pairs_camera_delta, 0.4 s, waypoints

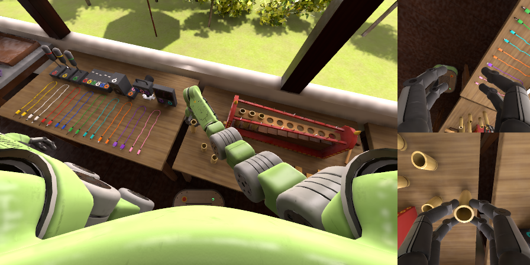R -31 -65 913, 0 45 89, -95 -28 14, 18, tips 19 -16 147, 18 18 147, -18 17 146, -18 -15 147. L -598 99 554, 0 45 89, -15 -88 45, 64, tips 18 40 147, 18 -39 146, -18 -39 146, -18 40 146. Base. Head 0 63. Camera 927, 0 -45 -89

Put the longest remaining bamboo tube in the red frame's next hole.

R: position x=+40 y=-18 z=-71 rotation rx=-0.1 ry=+0.0 rz=+0.0 grip=-18 thumb thumb_x=+0 thumb_y=+23 thumb_z=-11 index index_x=+0 index_y=-33 index_z=-16 middle middle_x=+0 middle_y=-31 middle_z=-16 ring ring_x=+0 ring_y=+29 ring_z=-16 | L: position x=+0 y=+0 z=-1 grip=+1 thumb thumb_x=+0 thumb_y=+0 thumb_z=+0 index index_x=+0 index_y=+0 index_z=+0 middle middle_x=+0 middle_y=+0 middle_z=+0 ring ring_x=+0 ring_y=+0 ring_z=+0 | base forward=+0 left=+0 turn_left=+0.0
